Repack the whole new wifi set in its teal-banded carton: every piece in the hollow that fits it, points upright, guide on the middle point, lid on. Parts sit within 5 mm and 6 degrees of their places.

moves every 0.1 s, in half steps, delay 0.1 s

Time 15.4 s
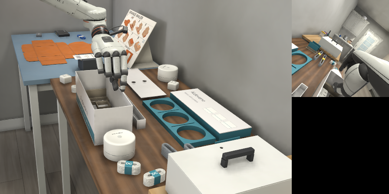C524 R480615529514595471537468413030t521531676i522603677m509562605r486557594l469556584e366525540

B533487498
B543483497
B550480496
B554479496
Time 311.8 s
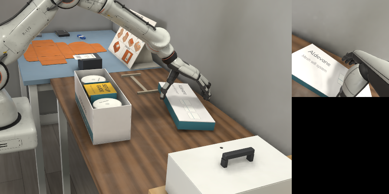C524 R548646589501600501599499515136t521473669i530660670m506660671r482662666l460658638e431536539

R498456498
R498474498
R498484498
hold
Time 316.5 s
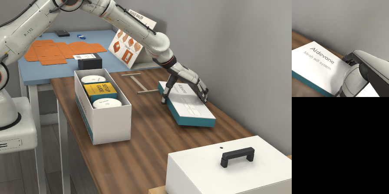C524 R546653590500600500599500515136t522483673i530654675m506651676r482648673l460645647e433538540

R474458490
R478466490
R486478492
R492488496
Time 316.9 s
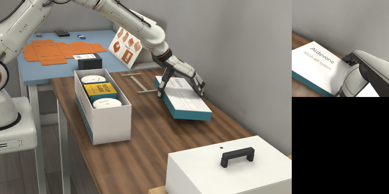C524 R542646588500600500599500515136t522483673i530654675m506651676r482648673l460645647e428533538

hold
R496496498
hold
hold
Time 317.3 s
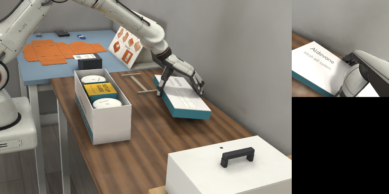C524 R541646588500600500599500515136t522483673i530654675m506651676r482648673l460645647e427533538

hold
R492474496500506500500
R484446494500514500500
R472418492500526500500
R462410488500538502500
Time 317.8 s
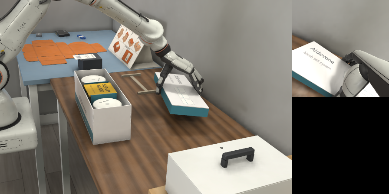C524 R539639587500600500600500507136t522483673i530654675m506651676r482648673l460645647e422528536

R454412483500546502500
R448426481500550502500
R448444481500552502500
R448458481500552504500
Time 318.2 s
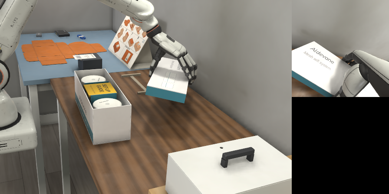C524 R529622584500600502596501472136t522483673i530654675m506651676r482648673l460645647e412522535

R446470479500552504500
R446478479498554504500
R446488479498552504500
R446494481500554504500
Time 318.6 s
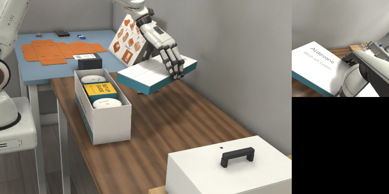C524 R518616580500600503577502436136t522483673i530654675m506651676r482648673l460645647e409521537

R446498479500552504500
R448500479500552504500
R446500479500554504500
R446500479502554502500
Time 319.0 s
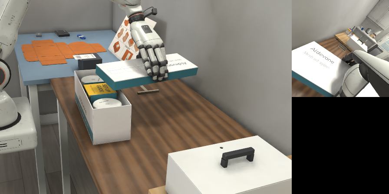C524 R507615576500600504546503411136t522483673i530654675m506651676r482648673l460645647e409522539

R446500479502552502500
R446498479500552502500
R446498479500552504500
R446500479502552502500
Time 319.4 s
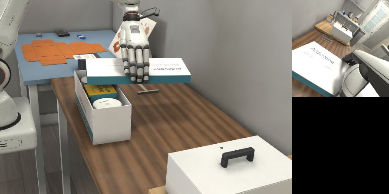C524 R495615572503600505508504400136t522483673i530654675m506651676r482648673l460645647e409522539

R446500479502554502500
R444498479502554502500t498502500r499497501
R446500479502554502500
R446500479500554502500
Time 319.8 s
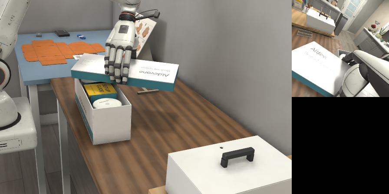C524 R484615569505600505468507405136t521482673i530654675m506651676r482648673l460645647e408521537

R446498479500552502500
R444498479502552500500
R444498479502554500500
R446498479500554502500
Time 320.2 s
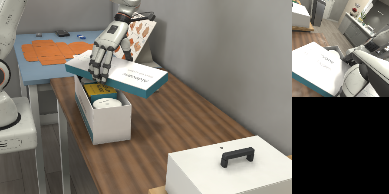C524 R472616565508600504434508426136t520482673i530653675m506651676r481647673l460645647e405518532

R446500479500552502500
R448500479502550500500t500503501i500495501r501498500
R458498484502540500500
R470496488500530502500
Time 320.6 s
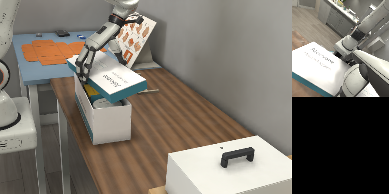C524 R462616561509600501411509456136t521482673i530652675m506651676r482647673l460645647e400515527

R482498494500518502500
R490498496500508502500r500496501
hold
R498500498502502500500
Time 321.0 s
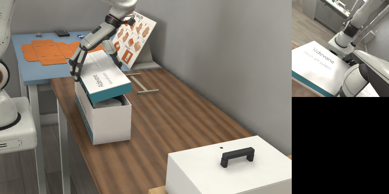C524 R458615560509600500406508467136t521483673i530652675m506651676r482648673l460645647e399515526

hold
R498498498500500500500
hold
hold
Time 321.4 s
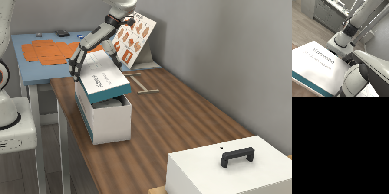C524 R458616560509600500406508468136t521482673i530652675m506651676r482648673l460645647e399515525

hold
R502510496496500508500
R504520494490500514500
R506526494490500512500
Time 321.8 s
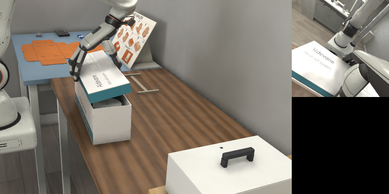C524 R458617559505600498405504468136t521482673i530652675m506651676r482648673l460645647e403517528

R502524496494500506500
R500516494
R500508492
R502504490502500500500
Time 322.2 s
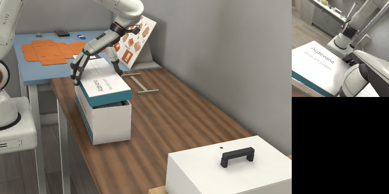C524 R459622558500600493405498468136t521482673i530652675m506651676r482648673l460645647e406518530

R502504492504500502500
R502506494504500502500
R502506496504500500500
R506502498
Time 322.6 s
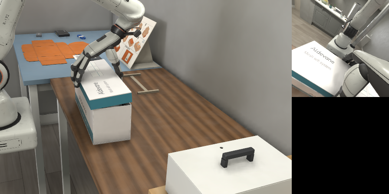C524 R459623557499600496405498468136t521483673i530652675m506651676r482648673l460645647e407518529

R508500500500500502500
R506506502498500506500
R504512500498500510500
R504518500498500510500
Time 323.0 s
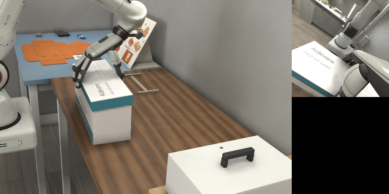C524 R460625558496600495406495468136t521483673i530653675m506651676r482648673l460645647e411521531

R502524500498500508500
R500530500
R498532498i500497501r500497501
R498520498t500501500i500499500r500499500
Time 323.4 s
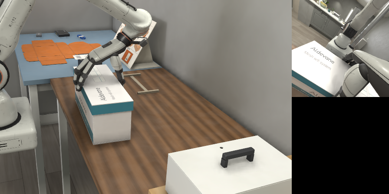C524 R461631558491599494406489468136t521483673i530653675m506651676r482648673l460645647e416524534

Rt500499500i500501500r500501500
Rt500498499i500501499m500502499r500501500l500501499
R498498498t500498499i500502499m500503499r500502500l500502499
Rt500498498i500502498m500504498r500502499l500503498
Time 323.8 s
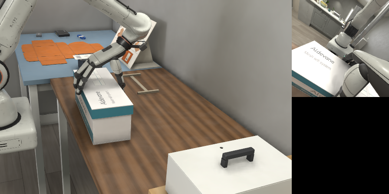C524 R461632558491599494406490468136t521481673i530654674m506652676r482650672l461644647e416524534

Rt500494496i500506496m500507495r500507496l499509495
Rt500494497m500507496r500510494l501509494
Rt500495498r500510494
Rl500506496
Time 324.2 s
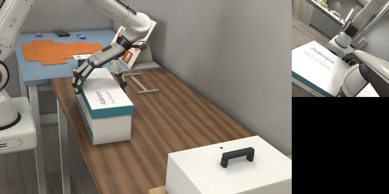C524 R461632558491599494406490468136t521474669i530660670m506660671r482658668l461651643e416523534

Rl499505496
Rt500499499r501500500l499506496
Rl499504497
hold
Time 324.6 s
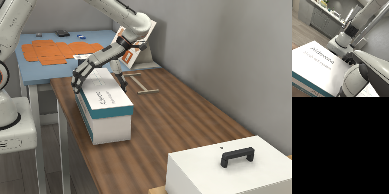C524 R461632558491599494406490468136t521473668i530660670m506661671r482662665l461655640e416523534

hold
R498482498
R498462500
R498438500
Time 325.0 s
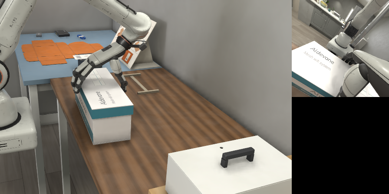C524 R461630558492599494406490468136t522473668i530660670m506661671r483662665l461657639e414522533

R498420498
R500406498
R498408498
R498422498
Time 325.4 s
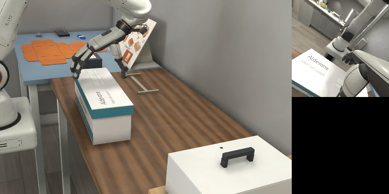C524 R461612558492600495406491468136t521473668i530660670m506661671r483662665l461657639e409519530

R498442498
R500468500
R500486500
hold
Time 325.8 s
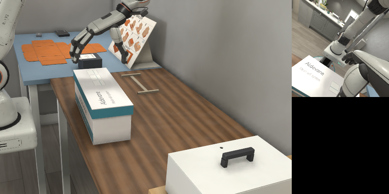C524 R461601558492600495406491468136t521473668i530660670m506661671r483662665l461657639e407518529

R498498498
hold
hold
hold
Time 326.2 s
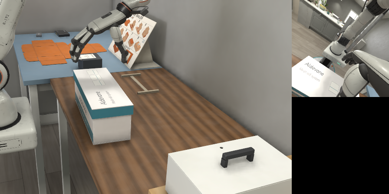C524 R460601558491599494406490468136t521473668i530660670m506661671r483662665l461657639e407518529

hold
hold
hold
hold
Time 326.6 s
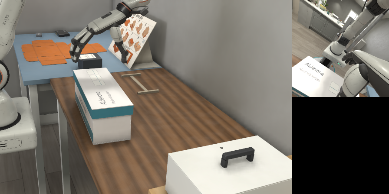C524 R460601558491599494406490468136t521473668i530660670m506661671r483662665l461657639e407518529

hold
hold
hold
hold
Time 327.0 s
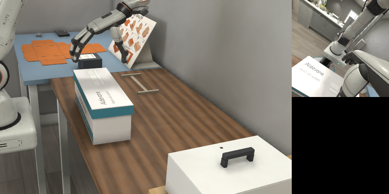C524 R460601558491599494406490468136t521473668i530660670m506661671r483662665l461657639e407518529

done
